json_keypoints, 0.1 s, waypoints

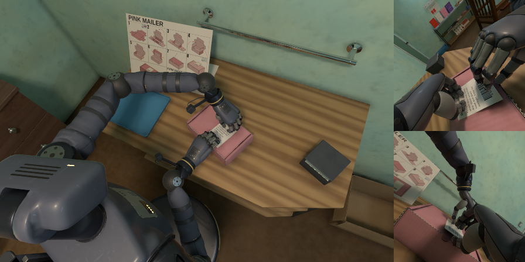R 444 16 102, 69 -1 -72, 72 -1 69, 22, tips 14 26 124, 21 63 126, 4 63 125, -13 63 122, -27 66 109. L 535 -5 87, 0 -1 -100, 8 100 -1, 11, tips 16 -36 122, 21 -62 124, 4 -62 123, -12 -67 122, -28 -69 109. Base. Camera 203 -248 945, 26 35 -90, 62 -78 -12
{"right": {"points": [360.7, 16.5, 188.7, 428.5, 15.9, 87.5, 458.9, 15.5, 116.6], "thumb": [14.3, 25.8, 123.9], "index": [20.7, 63.2, 125.6], "middle": [4.4, 62.6, 125.2], "ring": [-12.8, 63.0, 121.9], "little": [-27.5, 65.9, 109.4]}, "left": {"points": [534.2, -3.9, 207.3, 535.7, 10.4, 87.2, 533.3, -20.4, 87.4], "thumb": [16.4, -36.0, 121.9], "index": [21.0, -61.7, 123.6], "middle": [4.2, -62.3, 123.4], "ring": [-12.4, -66.6, 121.8], "little": [-27.5, -69.2, 108.9]}, "base": [0.0, 0.0, 0.000]}

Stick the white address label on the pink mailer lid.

{"right": {"points": [352.0, 14.3, 196.8, 413.6, 17.5, 92.0, 444.1, 19.0, 117.5], "thumb": [15.3, 29.4, 123.9], "index": [20.7, 63.4, 125.3], "middle": [4.4, 63.2, 125.2], "ring": [-12.8, 62.5, 121.6], "little": [-27.5, 66.2, 109.4]}, "left": {"points": [535.0, -2.2, 198.7, 536.2, 16.6, 78.6, 533.5, -21.3, 78.7], "thumb": [15.4, -31.0, 123.9], "index": [21.2, -63.8, 124.6], "middle": [4.1, -64.4, 125.0], "little": [-27.5, -69.0, 108.9]}}
